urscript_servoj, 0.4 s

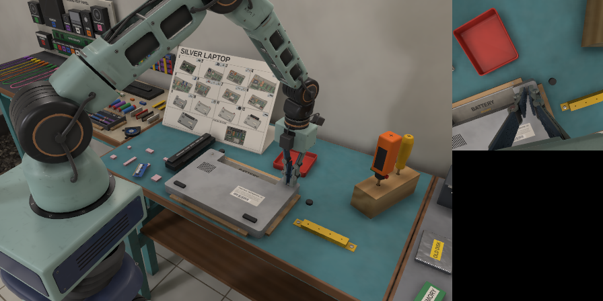R joints 27 56 -1 88 1 37 -16, 520 -253 50, 0 0 -100, -21 -98 0, 7. Torso joints 444. Base. Camera -277 -503 709, 72 41 -56, 49 -87 -2
servoj([0.4663, 0.9789, -0.0162, 1.5279, 0.0245, 0.6384, -0.2791])
rq_move(241)
set_torso([0.444])
set_base([0.000, 0.000, 0.0000])

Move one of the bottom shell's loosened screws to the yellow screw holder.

servoj([0.4824, 0.9709, 0.0067, 1.5322, -0.0033, 0.6381, -0.3521])
rq_move(255)
set_base([0.000, 0.000, -0.0001])
